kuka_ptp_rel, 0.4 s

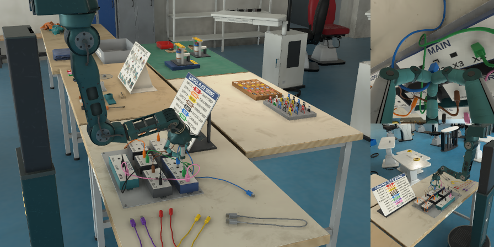R joints 2 1 99 32 -63 150, 453 73 915, 3 23 -97, -89 -43 -13, 0, tips 0 -9 137, 5 3 135, -9 5 137. Torso joints 826. Base. Camera -182 -1478 1744, 37 85 -37, 92 -40 0

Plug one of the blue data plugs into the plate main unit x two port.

PTP_REL {A1 -0.23, A2 -0.08, A3 -1.13, A4 0.19, A5 1.12, A6 -0.50}
GRIP(0.0)
SET_thumb({thumb_x 0.0, thumb_y 4.6, thumb_z -4.3})
SET_index({index_x -4.5, index_y -2.5, index_z -4.8})
SET_middle({middle_x 4.6, middle_y -3.0, middle_z -5.8})
